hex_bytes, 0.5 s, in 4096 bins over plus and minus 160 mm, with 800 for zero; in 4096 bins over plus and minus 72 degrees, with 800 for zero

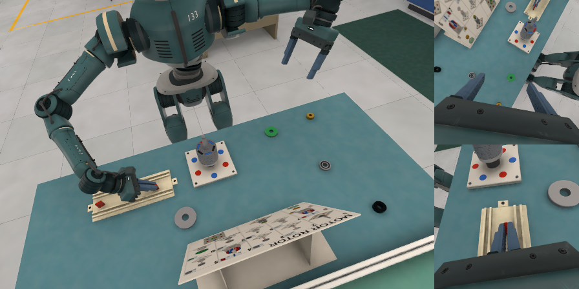R -317 735 394, 59 76 28, 43 0 -90, 6. L 193 433 602, -35 91 -24, -57 0 82, 90. Base. Camera 1591, -9 79 61, 99 11 0

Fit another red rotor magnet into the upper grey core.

96480570E7C080184EFFF8008008008008008002E0800800800
